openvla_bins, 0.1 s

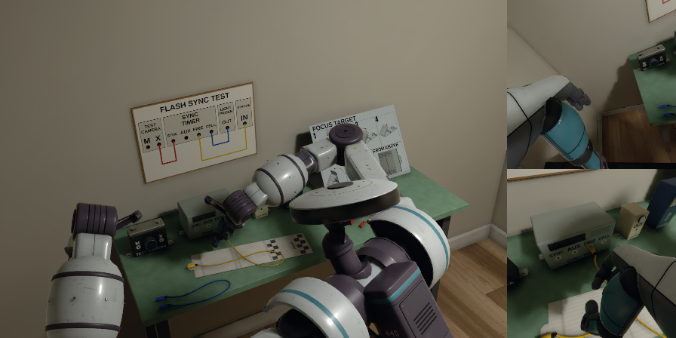R -124 256 1770, -44 81 38, 30 -27 91, 11, tips 24 36 133, 26 80 135, 9 54 93. L -389 260 1261, 6 86 50, 72 31 -62, 119, tips 22 14 152, 30 -130 154, 6 -130 154. Base. Camera 1162, -6 -86 -50

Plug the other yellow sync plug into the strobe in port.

124 130 125 133 116 123 23 128 128 128 128 128 128 128 128 128 128 128 128 128 128 128 255 128 128 128 128 128 128 128 128 128 128 128 128
